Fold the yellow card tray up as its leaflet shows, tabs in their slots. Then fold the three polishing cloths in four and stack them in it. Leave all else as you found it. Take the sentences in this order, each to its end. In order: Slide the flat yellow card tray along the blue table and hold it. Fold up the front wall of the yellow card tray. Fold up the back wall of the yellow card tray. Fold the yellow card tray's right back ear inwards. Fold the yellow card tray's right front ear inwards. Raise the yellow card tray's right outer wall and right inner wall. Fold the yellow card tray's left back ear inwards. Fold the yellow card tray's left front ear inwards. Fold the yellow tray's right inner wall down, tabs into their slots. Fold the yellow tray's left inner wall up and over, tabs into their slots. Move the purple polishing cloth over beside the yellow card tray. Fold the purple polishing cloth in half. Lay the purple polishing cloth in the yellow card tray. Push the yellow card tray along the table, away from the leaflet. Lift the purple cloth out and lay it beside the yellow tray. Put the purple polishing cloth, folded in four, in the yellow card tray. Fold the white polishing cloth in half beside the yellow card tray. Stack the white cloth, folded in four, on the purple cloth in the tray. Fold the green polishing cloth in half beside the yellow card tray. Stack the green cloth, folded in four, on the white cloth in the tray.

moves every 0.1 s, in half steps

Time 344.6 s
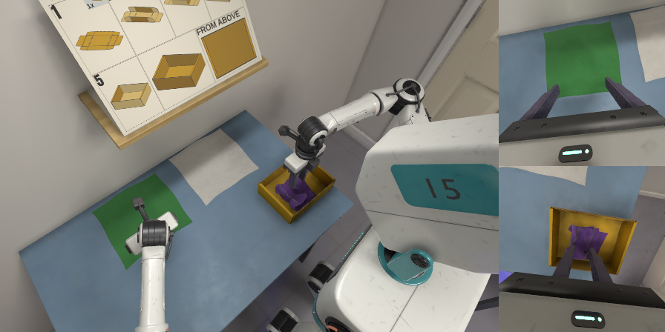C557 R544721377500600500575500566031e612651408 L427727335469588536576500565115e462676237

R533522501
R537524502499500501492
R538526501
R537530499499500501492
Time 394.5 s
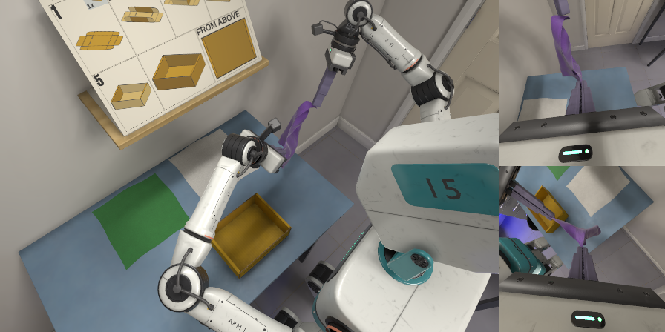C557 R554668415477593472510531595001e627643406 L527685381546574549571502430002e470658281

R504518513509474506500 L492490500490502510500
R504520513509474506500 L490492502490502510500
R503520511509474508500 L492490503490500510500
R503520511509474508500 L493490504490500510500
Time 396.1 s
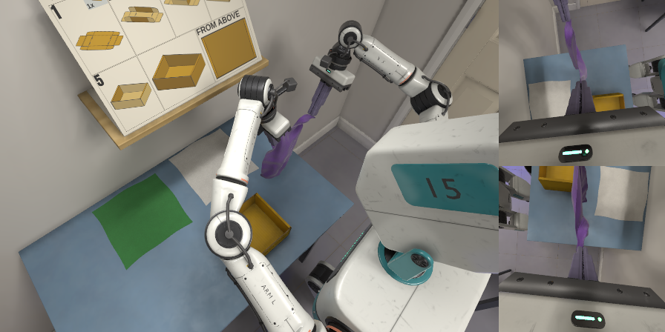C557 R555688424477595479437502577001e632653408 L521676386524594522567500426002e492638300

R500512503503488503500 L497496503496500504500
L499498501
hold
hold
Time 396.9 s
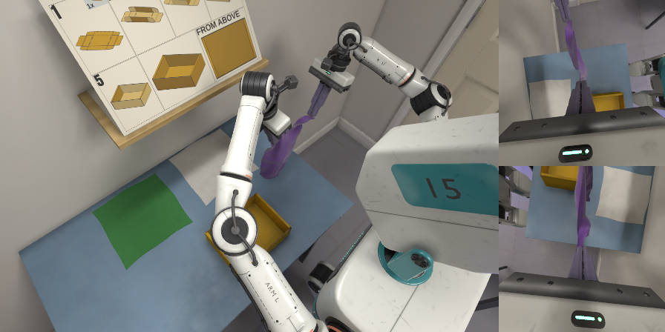C557 R555689424477595479434501575001e633654408 L521676386523595521567500426002e494637302

R500500500501498501500
hold
hold
hold
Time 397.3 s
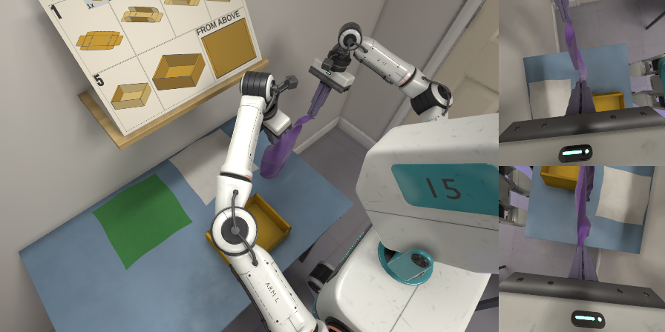C557 R555689424477595479433500575001e633654408 L521676386523595521567500426002e494637302

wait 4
R500500500500500500538
hold
hold
hold
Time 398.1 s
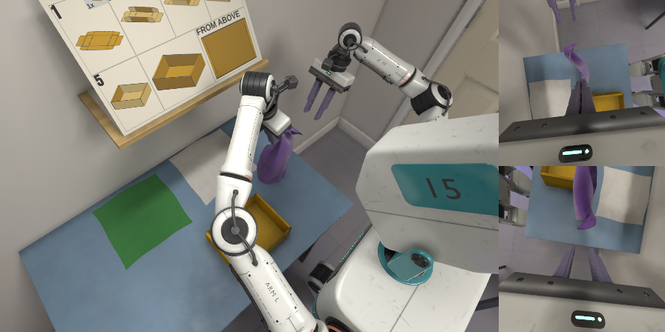C557 R555689424477595479433500575039e633654408 L521676386523595521567500426002e494637302

hold
hold
R503498503
R507494507497500503500
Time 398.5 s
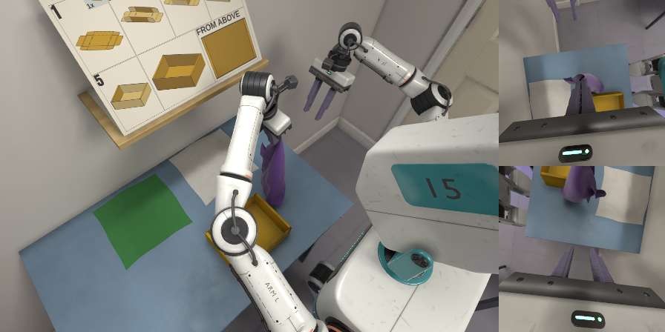C557 R556688424477595479433500574039e633654408 L521676386523595521567500426002e494637302

R512488514493500507504 L501498499
R516488515489500512500e517498497 L506494500
R514490511488500513506 L508490500501500499500
R514492508489500514500 L511488500
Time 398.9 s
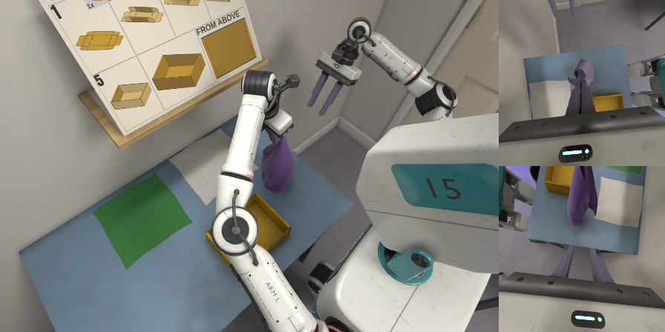C557 R559686427469591472433500575044e636654407 L522674386523595522567500426002e494637302

R513498501486500514500 L513486498503500497500
R511502497485500516500 L516484498
R510506493488500516500 L514482500503500497500
R510508490488500516500 L517482500504502496500
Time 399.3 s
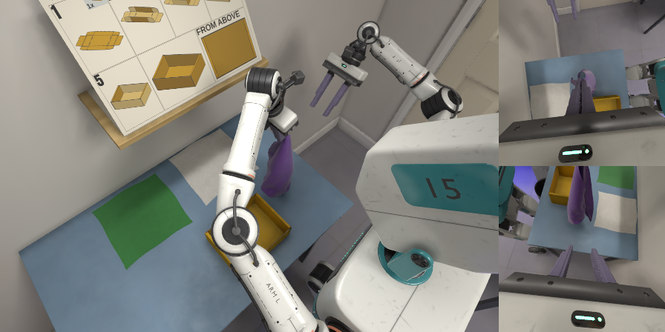C557 R561687426458583463433500574045e642657406 L525671386525594524567500426002e495635301

R508508489486500514500 L517480500
R508508489486500514500 L516480498501500496500
R510510490485500516503 L516482498501500496500
R510510490485500516500 L514484500503500497500
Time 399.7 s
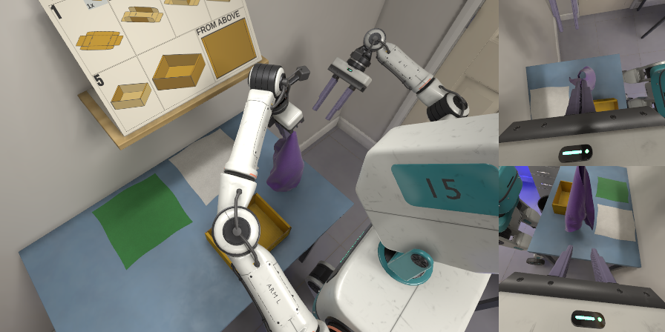C557 R563689424449573454433500574045e648661404 L529666385528593525567500426002e495634301

R508508489486500514500 L517482500503500497500
R510508487488500516500 L517482500504502496500
R511508488488500516500 L516482498
R511508491486500514500 L514482500503500497500
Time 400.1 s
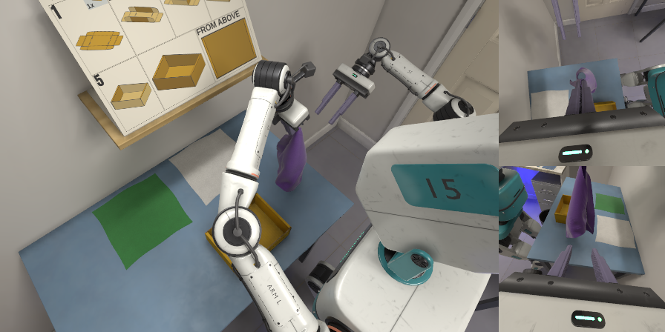C557 R565690421441562448433500574048e654664402 L532662385530591527567500425002e496633301

R510508490485500516500 L517482500503500497500
R510508490485500516500 L517482500503500494500
R510508490486500514500 L517482500
R510506490488500516500 L514482500503500497500
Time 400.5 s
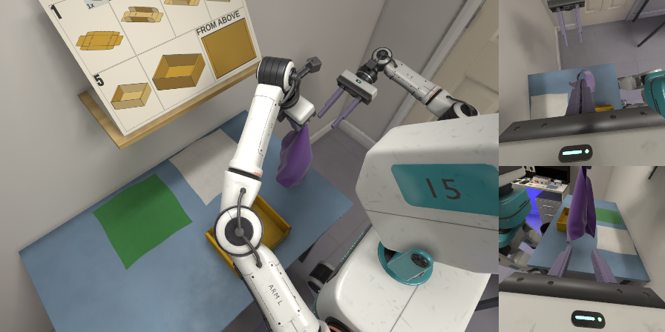C557 R567692419435548442433500575048e658666400 L536658385533590529567500426002e496631301

R510506490488500516500 L514482500503500497500
R508506491488498513500 L514482500503500497500
R508506494490498510500 L511486500503500497500
R508506494492500509500 L508490500
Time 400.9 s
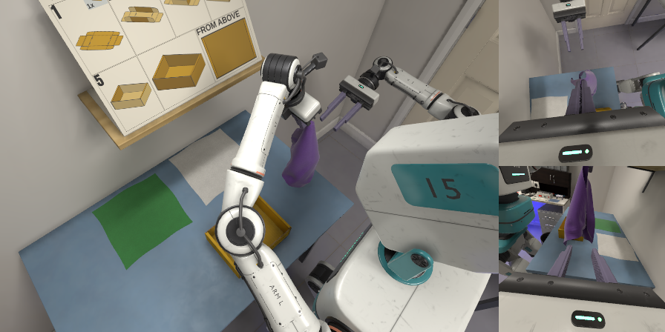C557 R570693418431537438433500574048e660667399 L539655385534589531567500426002e497630300

R504504496 L506494500501502499500
R501502496497500503500
L500500500
R500500500
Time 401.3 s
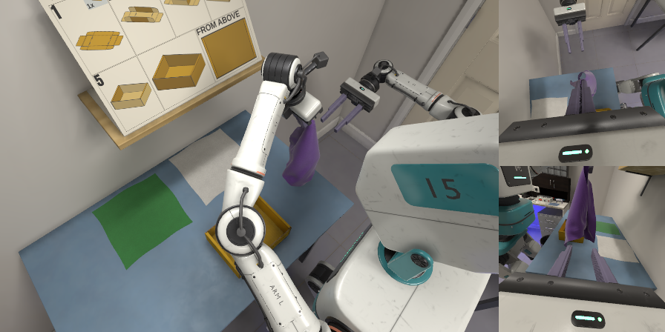C557 R570694417430534437433500574048e661668398 L539655385535588531566500425002e497630300

hold
hold
hold
hold
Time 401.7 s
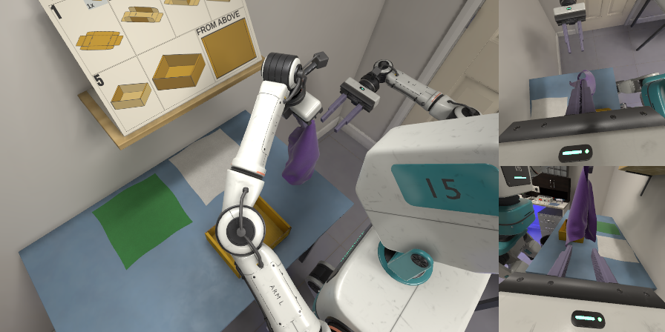C557 R570694417430534437433500574048e661668398 L539655385535588531566500425002e497630300

hold
hold
hold
hold
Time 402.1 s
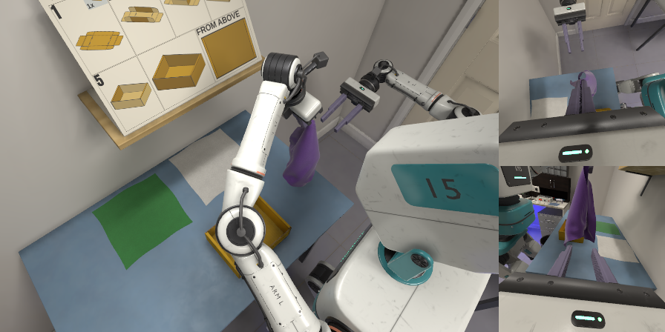C557 R570694417430534437433500574048e661668398 L539655385535588531566500425002e497630300

hold
hold
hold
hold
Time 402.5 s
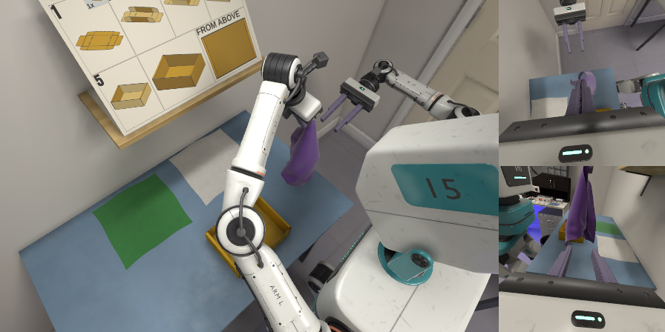C557 R570694417430534437433500574048e661668398 L539655385535588531566500425002e497630300

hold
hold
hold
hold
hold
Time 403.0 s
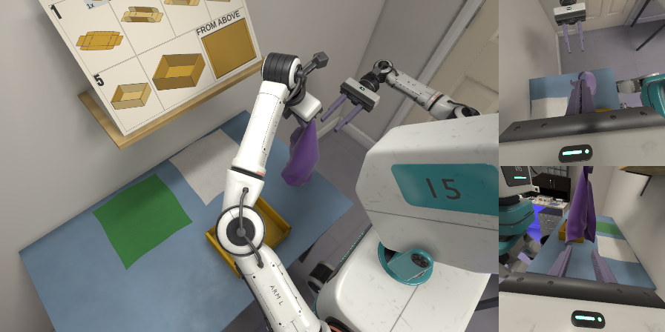C557 R570694417430534437433500574048e661668398 L539655385535588531566500425002e497630300

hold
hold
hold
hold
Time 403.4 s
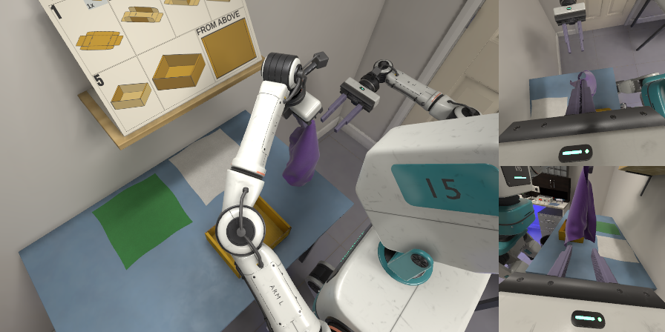C557 R570694417430534437433500574048e661668398 L539655385535588531566500425002e497630300

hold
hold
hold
L500500500497492497500
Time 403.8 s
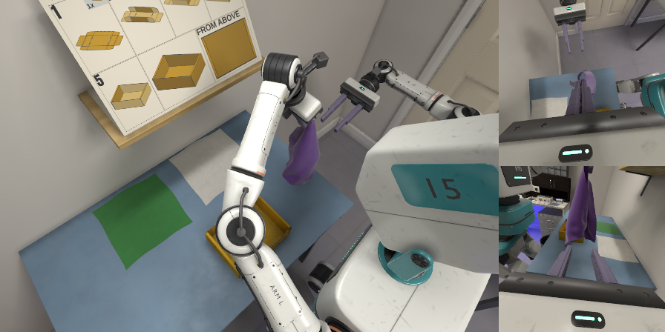C557 R570694417430534437433500574048e661668398 L539655385535588531566500425002e497630300

L500500500494484494500
L500500500491478492500
L500500500490472490500
L500500500487464488500
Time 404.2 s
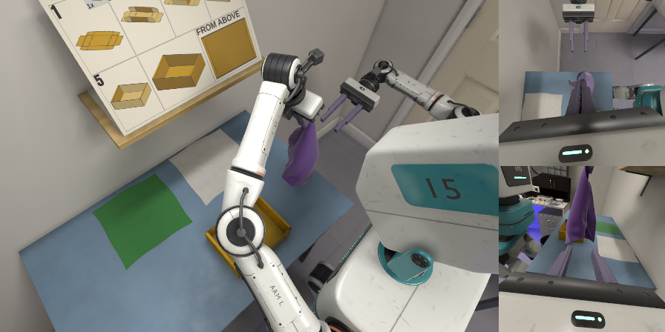C557 R570694417430534437433500574048e661668398 L539655385535588531577492437002e497630300

L499500499483458486500
L500500500480452483500
L503500500480450481500
L500498500481448482500
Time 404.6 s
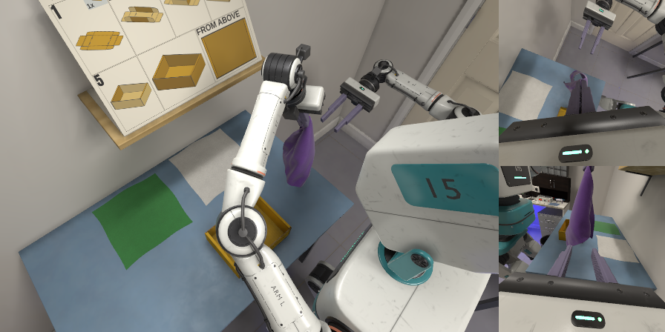C557 R570694417430534437433500574048e661668398 L540655385535588531592474470002e497628299

L497498500480448483500
L500500500478448482500
L503502500480448481500
L500500500480448481500
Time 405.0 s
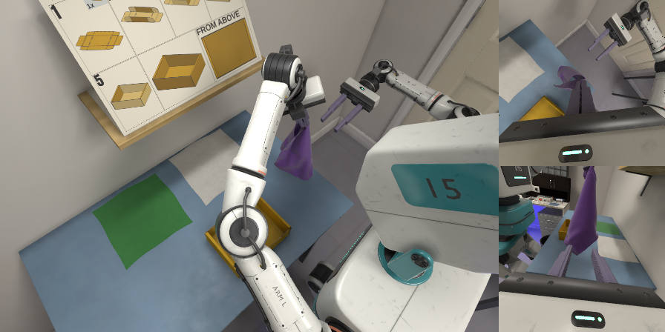C557 R570694417430534437433500574048e661668398 L539655385535588531591460512002e497627299

L499500499480448481500
L500500500478448482500
L500500500478448482500
L500500500478448482500
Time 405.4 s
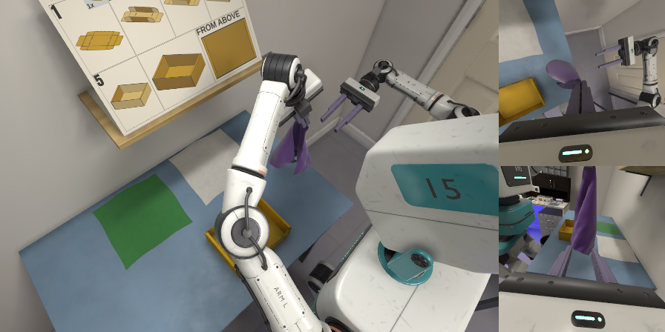C557 R570694417430534437433500574048e661668398 L539655385535588531571453552002e498626298

L500500500480448483500
L500500500481448482500
L500498500480448481500
L500500500478448482500
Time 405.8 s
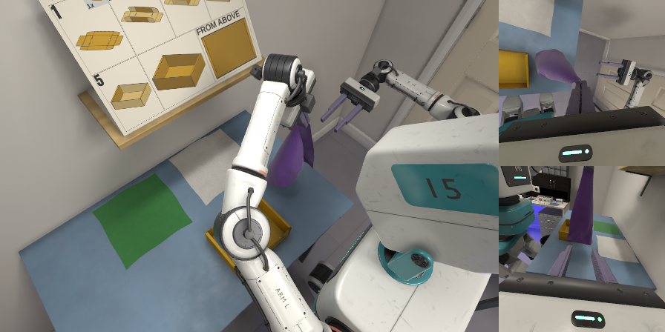C557 R570694417430534437433500574048e661668398 L539654385535588531538456582002e498624297

L500500500478448482500
L500500500480448481500
L500500500480448481500
L500500500480448483500
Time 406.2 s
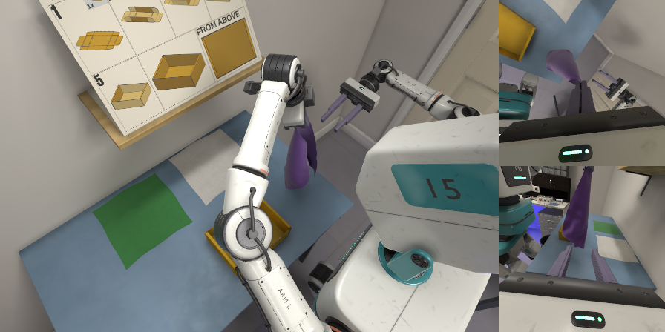C557 R570694417430534437433500574048e661668398 L539655385535588531496468595002e499623296

L500500500480448483500
L500500500481452482500
L499500499483456483500
L500500500483460486500
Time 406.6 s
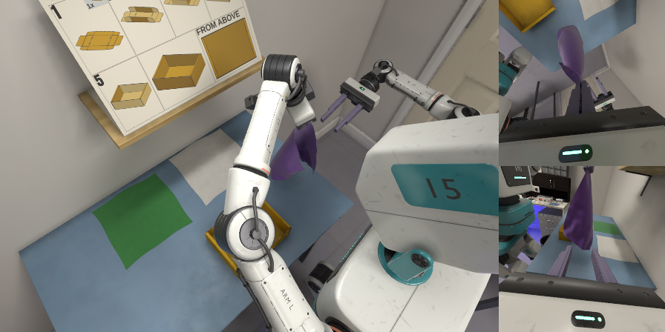C557 R570694417430534437433500574048e661668398 L539655385535588531459484590002e499621295

L500500500486468489500
L500500500491476492500e506490494
L500500500494482494500
L500498500496490496500
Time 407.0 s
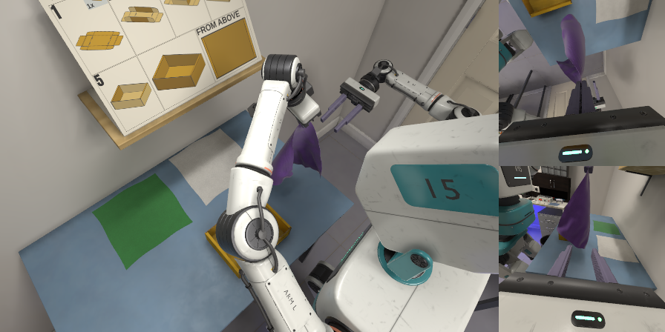C557 R570694417430534437433500574048e661668398 L539655385535588531441495580002e500619295

hold
hold
hold
hold
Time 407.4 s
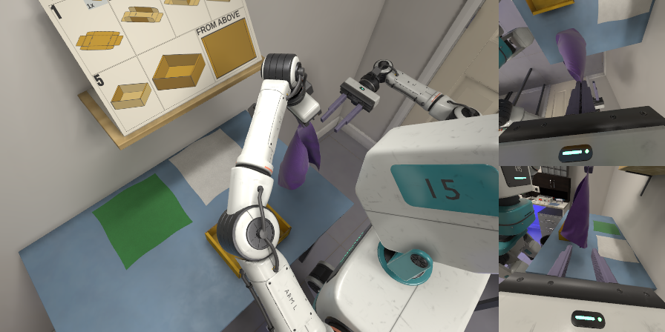C557 R570694417430534437433500574048e661668398 L539654385535588531440496580002e501619295

hold
hold
hold
hold
